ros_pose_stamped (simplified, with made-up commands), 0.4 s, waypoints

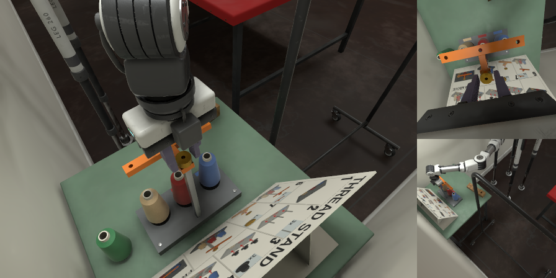R 879 32 1050, -1 0 -100, -20 98 0, 33. Base. Camera 1108 -9 1379, -58 22 -79, 43 90 -7
pose: {position: {x: 0.8789, y: 0.0321, z: 1.0503}, orientation: {x: 0.099, y: -0.995, z: -0.002, w: 0.002}}
gripper: {position: 0.0326}
base: {forward: 0.0000, left: 0.0000, turn_left: 0.000}

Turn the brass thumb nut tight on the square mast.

pose: {position: {x: 0.8790, y: 0.0323, z: 1.0500}, orientation: {x: 0.510, y: -0.860, z: -0.003, w: 0.001}}
base: {forward: 0.0001, left: -0.0001, turn_left: -0.001}
